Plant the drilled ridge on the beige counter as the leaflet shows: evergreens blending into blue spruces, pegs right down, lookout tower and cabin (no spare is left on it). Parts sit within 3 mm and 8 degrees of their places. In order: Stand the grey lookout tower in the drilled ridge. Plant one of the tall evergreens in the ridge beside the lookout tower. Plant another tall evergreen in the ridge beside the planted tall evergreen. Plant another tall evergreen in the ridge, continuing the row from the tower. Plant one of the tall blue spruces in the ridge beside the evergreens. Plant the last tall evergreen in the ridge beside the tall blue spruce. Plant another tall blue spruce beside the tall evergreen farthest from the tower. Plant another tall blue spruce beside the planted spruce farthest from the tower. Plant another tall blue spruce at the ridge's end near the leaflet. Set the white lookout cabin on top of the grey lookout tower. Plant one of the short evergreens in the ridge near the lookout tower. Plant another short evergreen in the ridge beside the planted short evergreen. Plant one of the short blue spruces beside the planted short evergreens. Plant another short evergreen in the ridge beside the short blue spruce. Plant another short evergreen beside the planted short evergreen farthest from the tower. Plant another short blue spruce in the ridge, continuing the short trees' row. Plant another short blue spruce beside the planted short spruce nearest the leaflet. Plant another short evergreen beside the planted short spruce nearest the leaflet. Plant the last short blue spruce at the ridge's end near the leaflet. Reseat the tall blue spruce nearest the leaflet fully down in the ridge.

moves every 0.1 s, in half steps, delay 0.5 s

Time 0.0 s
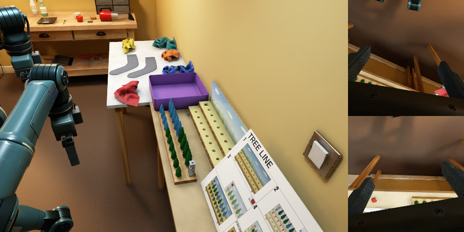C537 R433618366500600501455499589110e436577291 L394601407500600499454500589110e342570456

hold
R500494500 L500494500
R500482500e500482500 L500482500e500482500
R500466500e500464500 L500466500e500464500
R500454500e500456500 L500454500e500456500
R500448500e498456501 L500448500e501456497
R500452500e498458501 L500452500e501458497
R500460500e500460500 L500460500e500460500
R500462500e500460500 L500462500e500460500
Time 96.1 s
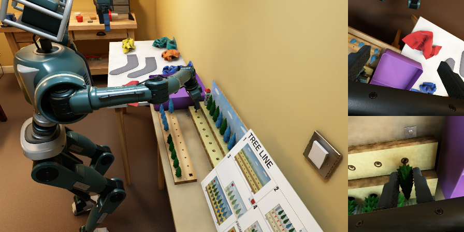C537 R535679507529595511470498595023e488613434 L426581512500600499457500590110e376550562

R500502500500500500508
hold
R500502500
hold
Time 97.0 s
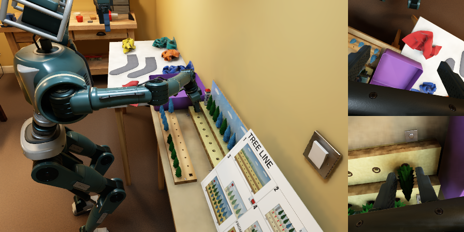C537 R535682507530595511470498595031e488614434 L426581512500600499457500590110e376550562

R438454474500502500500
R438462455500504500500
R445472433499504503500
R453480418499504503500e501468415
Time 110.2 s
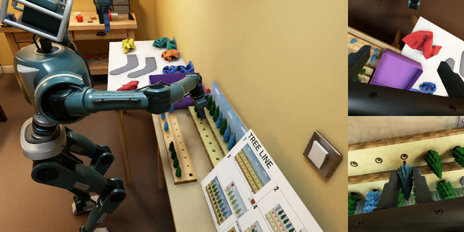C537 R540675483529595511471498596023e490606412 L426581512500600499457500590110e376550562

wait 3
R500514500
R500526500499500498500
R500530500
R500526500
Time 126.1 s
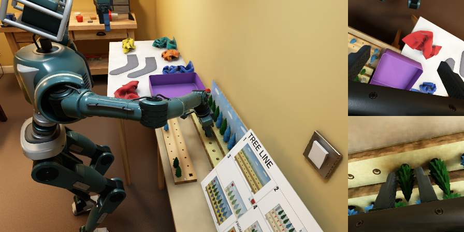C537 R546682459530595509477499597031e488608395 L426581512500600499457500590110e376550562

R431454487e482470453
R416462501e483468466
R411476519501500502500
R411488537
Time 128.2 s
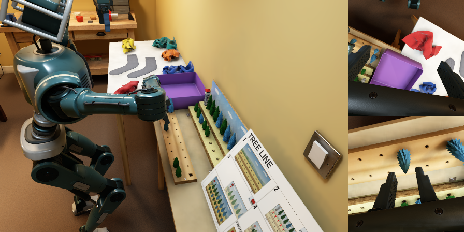C537 R497673470530595509476498597031e486599393 L426581512500600499457500590110e376551562

R500522500500500500497
R500510500500500500497
R500502500500500500497
R500500500500500500497
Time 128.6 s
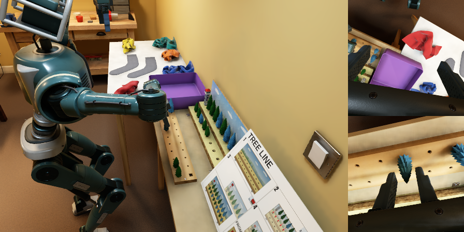C537 R497680470530595509476498597031e487603395 L426581512500600499457500590110e376550562

R500500500500500500497
hold
R500500500500500500497
hold
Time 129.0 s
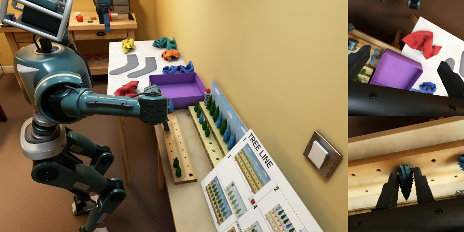C537 R497685470529595509476498597024e488604395 L426581512500600499457500590110e376550562

hold
R500490500
R500480500
R500470500
R504464500
R524456504
R547454506500502500500
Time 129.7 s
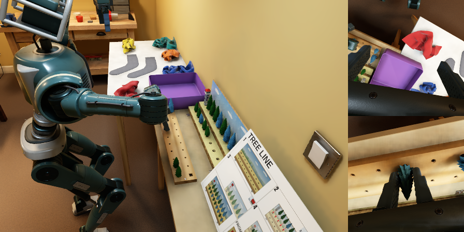C537 R497684470529595509476498597023e488604395 L426581512500600499457500590110e376550562

R571464490
R584474472500502500500
R590480460e490494470
R589482454
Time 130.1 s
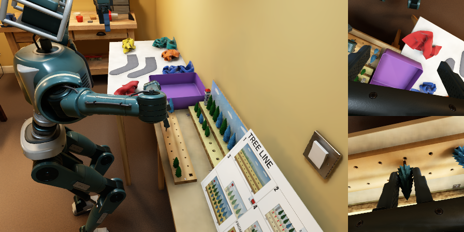C537 R498677470529595509475498597023e487600394 L426581512500600499457500590110e376550562

R588486452500502500500
R587490451
R587494451
R585502451
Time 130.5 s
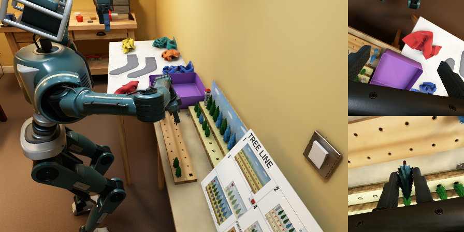C537 R514670467529595509477498597023e485599389 L426581511500600499457500590110e376550562

R573516458499502498500
R555530466
R531532482
R511528495
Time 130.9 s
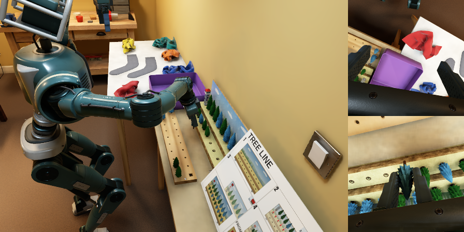C537 R533667456529595509478498597023e484600385 L426581512500600499457500590110e376550562

hold
R500504500
hold
hold
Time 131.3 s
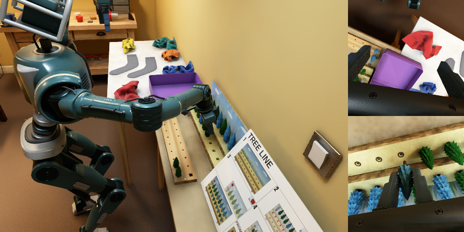C537 R548671447530595508479498598023e485604386 L426581512500600499457500590110e376550562

R500514500
R500526500
R499530498
R499526498
R500520500
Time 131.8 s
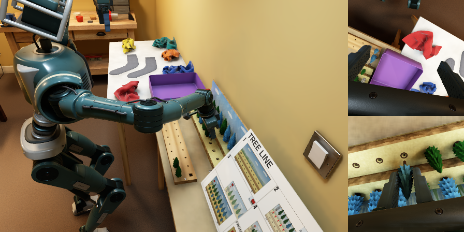C537 R549674447530595508479498598023e485605386 L426581512500600499457500590110e376550562

R500514500
R500508500
hold
hold
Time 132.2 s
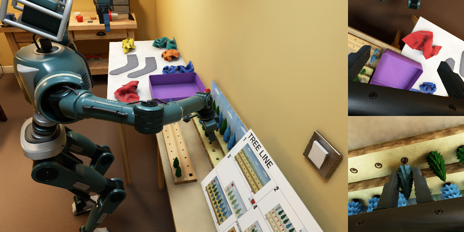C537 R548679447530595508479498598023e485607387 L426581512500600499457500590110e376550562

hold
hold
R500502500500500500508
Re499490503
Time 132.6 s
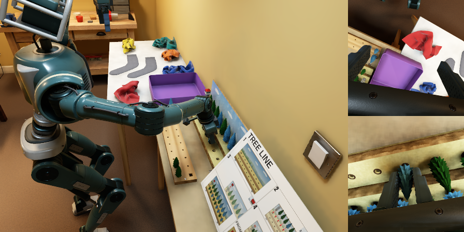C537 R549682447530595508479498598023e485608387 L426581512500600499457500590110e376550562

hold
hold
hold
hold
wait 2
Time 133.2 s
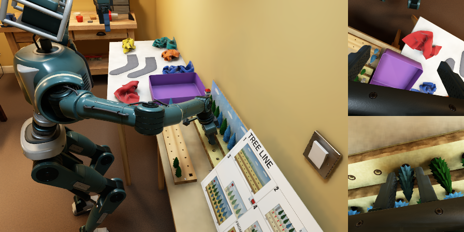C537 R549682447530595508479498598031e486607387 L426581512500600499457500590110e376551562

hold
R487484497
R473466495
R455444491
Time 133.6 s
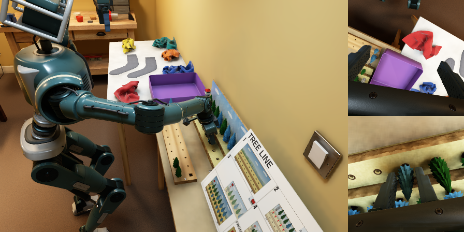C537 R549682447531595508479498598031e486607387 L426581512500600499457500590110e376551562

R438434492
R429440510500498500500
R427454533
R425472557
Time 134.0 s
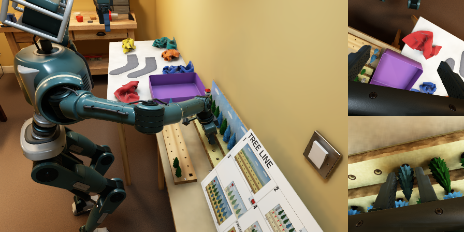C537 R547679447530595508479498598031e484605385 L426581512500600499457500590110e376551562

R423484571
R425492579501498502500
R429496582
R429500582e521480570
